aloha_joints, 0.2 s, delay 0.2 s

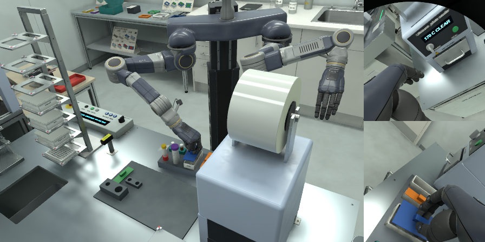R joints 76 87 -107 112 103 -43 -37, 397 -202 97, 1 1 -100, 46 89 1, 7, tips 15 35 124, 24 57 125, 6 58 125, -10 43 56, -22 42 51. L joints -28 100 69 103 -66 -115 -94, 462 269 305, 0 0 -100, -87 50 0, 96, tips 15 12 123, 21 -106 124, 4 -106 125, -13 -107 122, -28 -104 102. Torso joints 564. Base. Camera 1340 -207 898, -82 -2 -57, 3 100 -8
[-0.489, 1.737, 1.211, 1.800, -1.145, -2.013, -1.646, 1.00, 0.015, 0.012, 0.123, 0.021, -0.106, 0.124, 0.004, -0.106, 0.125, -0.013, -0.107, 0.122, -0.028, -0.104, 0.102, 1.321, 1.518, -1.862, 1.954, 1.792, -0.744, -0.642, 0.07, 0.015, 0.035, 0.124, 0.024, 0.057, 0.125, 0.006, 0.058, 0.125, -0.010, 0.043, 0.056, -0.022, 0.042, 0.051, 0.564, 0.000, 0.000, 0.000]

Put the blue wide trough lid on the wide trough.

[-0.485, 1.759, 1.190, 1.783, -1.162, -2.026, -1.632, 1.00, 0.015, 0.012, 0.123, 0.021, -0.106, 0.124, 0.004, -0.106, 0.125, -0.013, -0.107, 0.122, -0.028, -0.104, 0.102, 1.314, 1.541, -1.877, 1.955, 1.815, -0.724, -0.649, 0.00, 0.017, 0.053, 0.118, 0.022, 0.047, 0.122, 0.006, 0.051, 0.122, -0.010, 0.043, 0.056, -0.022, 0.042, 0.051, 0.554, 0.000, 0.000, 0.000]
